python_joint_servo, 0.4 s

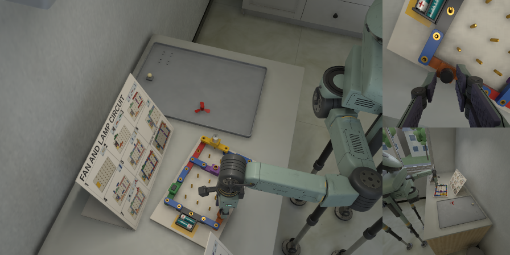R joints -109 99 82 102 79 96 -12, 493 419 76, 0 0 -100, 31 -95 0, 30. Torso joints 577. Base. Camera 485 939 1227, 14 -56 -82, -96 -28 3
arm.servo_j([-1.907, 1.734, 1.432, 1.778, 1.383, 1.674, -0.210])
arm.gripper.move(0.030)
torso.move(0.577)
base.move(0.000, 0.000, 0.000)

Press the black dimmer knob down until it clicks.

arm.servo_j([-1.906, 1.741, 1.423, 1.773, 1.374, 1.681, -0.208])
arm.gripper.move(0.000)
